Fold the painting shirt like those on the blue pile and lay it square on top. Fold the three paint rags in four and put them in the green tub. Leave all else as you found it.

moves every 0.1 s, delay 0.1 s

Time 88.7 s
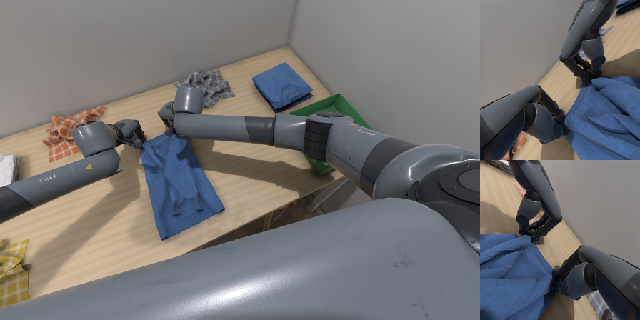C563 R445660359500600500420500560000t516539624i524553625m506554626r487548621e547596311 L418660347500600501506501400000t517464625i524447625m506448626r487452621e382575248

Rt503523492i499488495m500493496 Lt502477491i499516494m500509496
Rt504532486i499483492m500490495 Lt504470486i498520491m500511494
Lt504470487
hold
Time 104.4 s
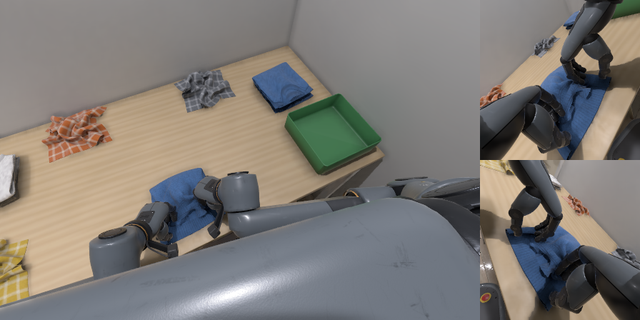C563 R482655291506599489420511559032t516524623i526574625m506572625r485571621e590608280 L454655277506599489506488401029t517476623i526431625m506430625r485430621e379574214

R503487501503500502500i500496499 L498499498i500499500e508508482
Rm500498499
R500499501i500497499
Ri500498500
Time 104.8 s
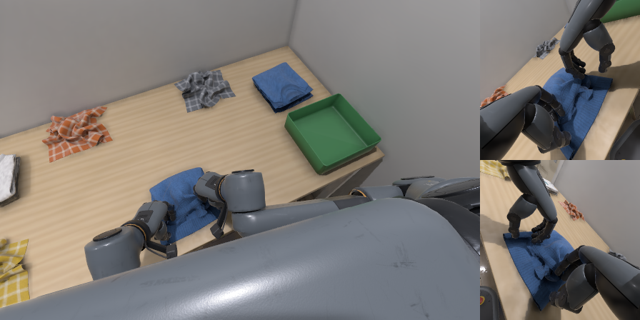C563 R483650292503600493420507559031t516524623i526572624m506571625r485571621e591607280 L454653277505599490506490401029t517476623i526430624m506430625r485430621e382578206

hold
hold
R500498500 L500498500
R500492500e500491501 L500492501e500492501
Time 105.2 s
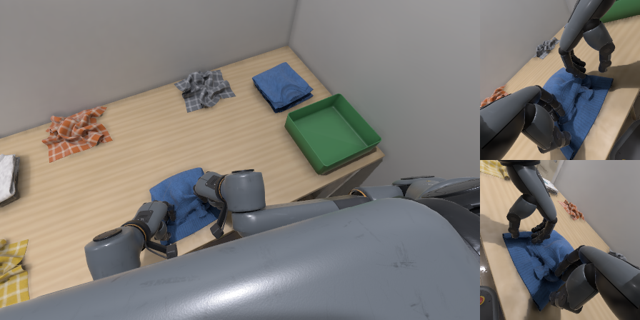C563 R483650292504600493420507559029t516524623i526570624m506570624r485571621e591607280 L454654277505599490506490401029t517476623i526430624m506430625r485430621e382578206

R500483500e500482501 L500483501e500484501
R500477500e500478501 L501476500e500478500
R500475500e499479501 L501474499e500478500
R500476500e499479501 L500476499e500478500
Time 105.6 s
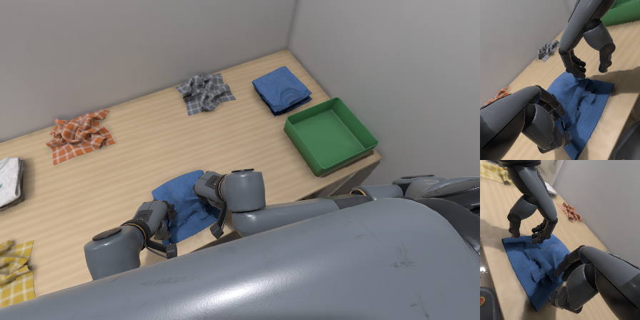C563 R483649292504600493420507559029t516524623i526570624m506570624r485571621e591607280 L454653277505599490506490401030t517476623i526430624m506430625r485430621e382578206

R500478500e500479500 L500479500e500479500
R500482500e500479499 L500482500e501481500
R500488500e500481498 L500488500e501484500
hold
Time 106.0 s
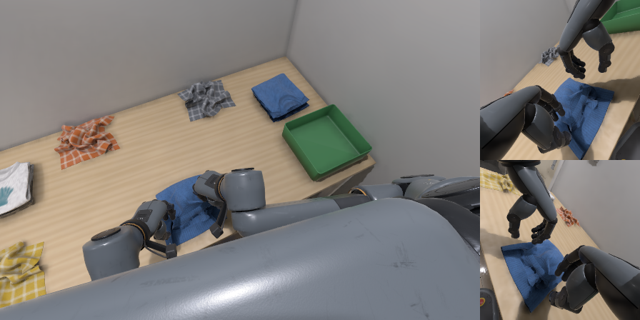C563 R483648292504600493420507559029t516524623i526570624m506570624r485571621e591607280 L454652277505599490506490401030t517476623i526430624m506430625r485430621e382578206

hold
hold
hold
hold
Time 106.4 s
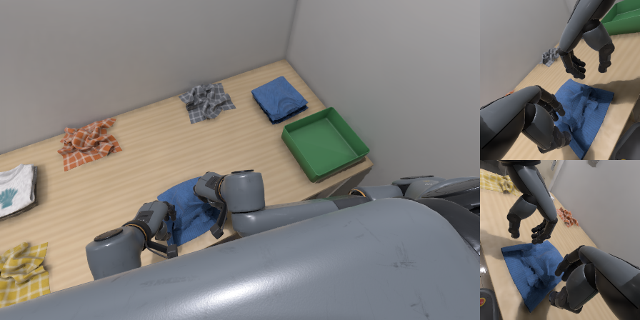C563 R483650292504600493420507559029t516524623i526570624m506570624r485571621e591607280 L454654277505599490506490401030t517476623i526430624m506430625r485430621e382578206

R497499499500502499500t501495500i500505500m500505500r500505500 L494499499501501501500
R492500498499503499500t501489500i501511500m500511500r499510500 L487499499501502501500
R486501497498505498500t500485500i501514500m500514500r499512500 L480500499502503501500
R483503496498506498500t500489500r499510500 L475500498503504501500
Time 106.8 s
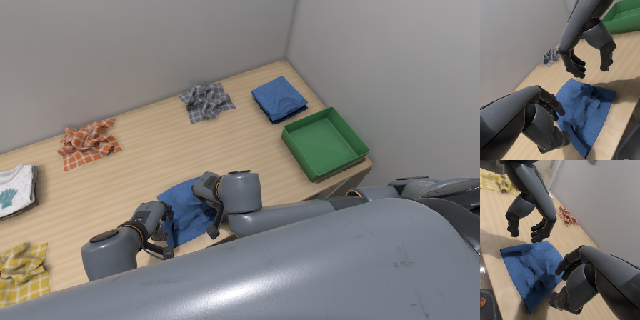C563 R481650292504600492422509562043t517517623i526577624m506577624r485577621e586610280 L450654277504600491504491400030t517476623i526430624m506430625r485430621e380572205

R483504495498507498500 L474500498503504501500
R484506496498508497500 L474500498503504501500
R485507497498507497500 L475500498503504501500
R486508497498507498500 L474500498502505501500
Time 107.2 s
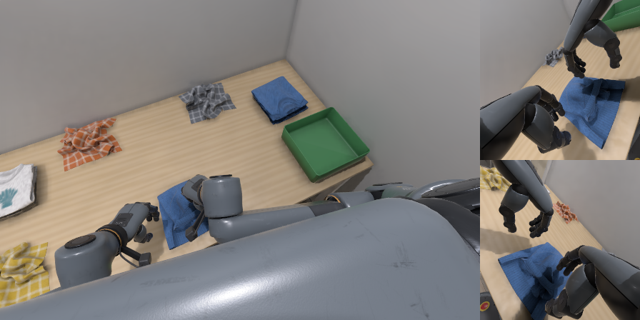C563 R474652290508599488430514570059t517509623i527584624m506584624r484585621e576615278 L439654276502600495497496400030t517476623i526430624m506430625r485430621e378559203

R488509497498508498500 L474500499502505501500
R489510497498507498500 L475500499503504501500
R490511497498507498500 L479500498502503501500
R491512498499506498500 L484500498501503501500
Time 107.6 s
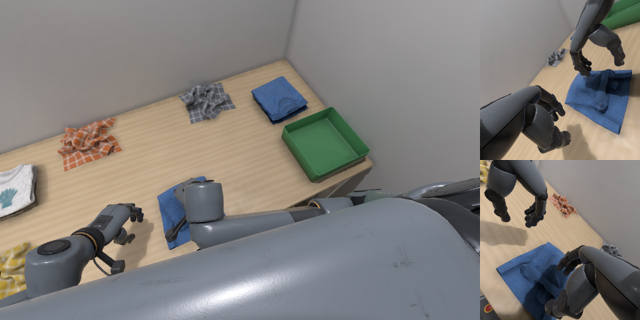C563 R469656289509598483438519576059t517509623i527584624m506584624r484585621e569618276 L428654276500600499491499400030t517476623i526430624m506430625r485430621e378548203

R493514499499503499500e491502500 L491500499501502500500
R495516499e495500501
R496515499e498500500
R498512499
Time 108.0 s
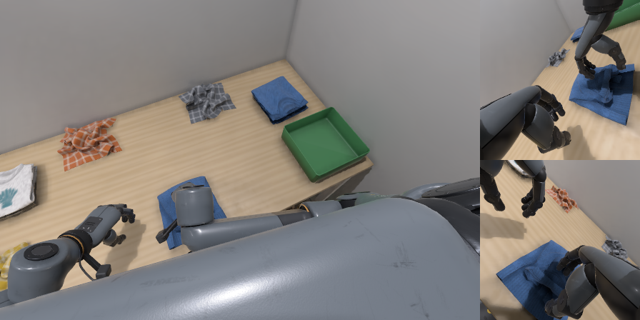C563 R466662288510598481442521578059t517509623i527584624m506584624r484585621e566618276 L425654276500600500489500401030t517476623i526430624m506430625r485430621e378546203

R499507500
hold
R500500500
hold
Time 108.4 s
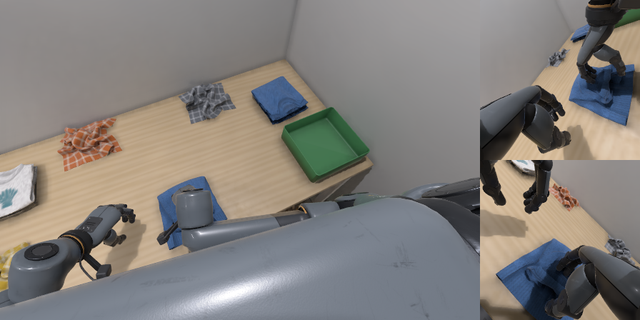C563 R465665288510598481442521578059t517509623i527584624m506584624r484585621e566618275 L425654276500600500489500401030t517476623i526430624m506430625r485430621e378546203

hold
R500503499
R500507499
R500511497
R501512496501501500500
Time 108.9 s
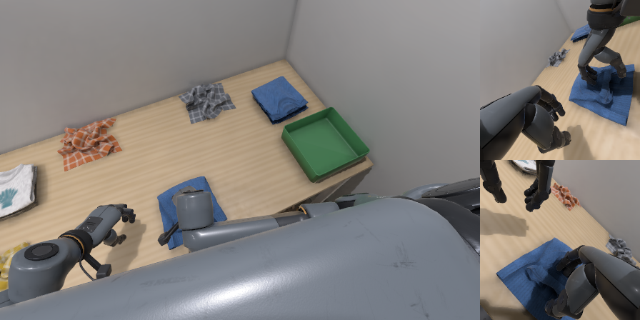C563 R465667288510598481442521578059t517509623i527584624m506584624r484585621e566619275 L425654276500600500489500401030t517476623i526430624m506430625r485430621e378546203

R502509494
R503506493
R505504490
R507502488
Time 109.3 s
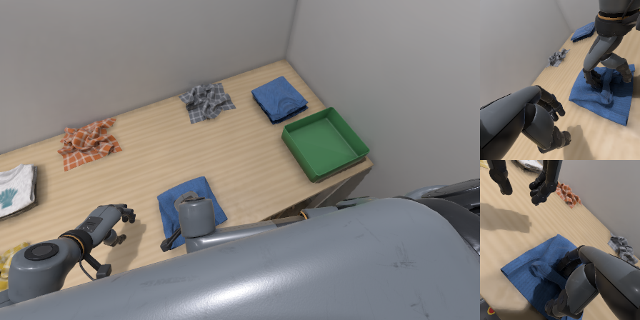C563 R466671284510598482442520579059t517509623i527584624m506585624r484585621e567619272 L425654276500600500489500401030t517476623i526430624m506430625r485430621e378546203

R507500487m500501501
R507500487
R507500487
R507500487
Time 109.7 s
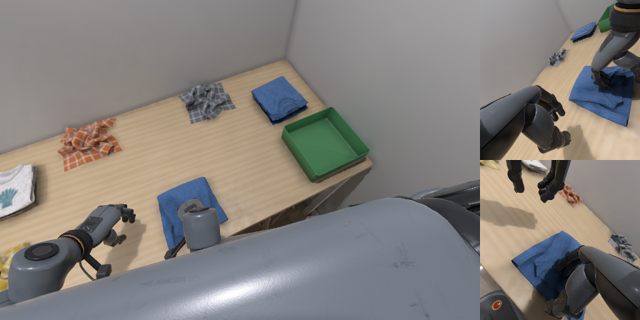C563 R469671279510598482442520579060t517509623i527584624m506586625r484585621e569619270 L425654276500600500489500401030t517476623i526430624m506430625r485430621e378546203

R507501488
R507501488e506499498
R506501488
R506502489
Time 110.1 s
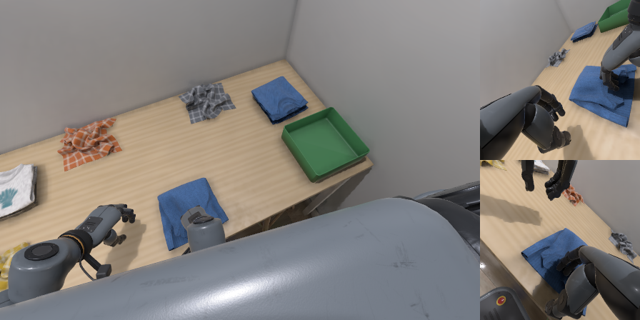C563 R472671274510598482442520579060t517509623i527584624m506586625r484585621e572619268 L425654276500600500489500401030t517476623i526430624m506430625r485430621e378546203

R505503491
R503502494
hold
R501500499
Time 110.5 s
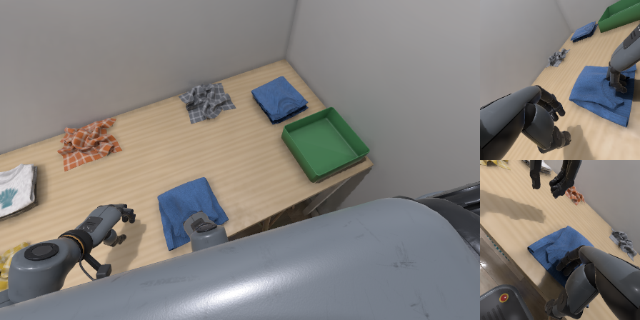C563 R473672271510598482443520579060t517509623i527584624m506586625r484585621e574619266 L425654276500600500489500401030t517476623i526430624m506430625r485430621e378546203

hold
R500500500
Rt500503500i500497500m500497499r500497500 Lt500503500i500497500m500497500r500497500
R500497500t500509500i499491500m500491499r501492500
R500493501t500512500i499489500m500488500r501489500 Lt500503500
R501490502t500507500i500497500m500499500r500494500
